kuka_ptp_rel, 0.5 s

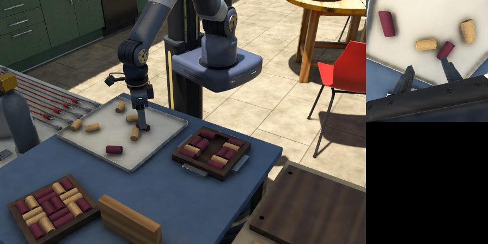R joints 74 47 80 1 53 45, 199 -476 76, 2 0 -100, -87 50 -1, 58. Torso joints 540. Base. Camera 1018 -954 692, -65 51 -56, 63 77 -3

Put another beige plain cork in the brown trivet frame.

PTP_REL {A1 2.43, A2 2.99, A3 -2.86, A4 -0.19, A5 -0.08, A6 5.79}
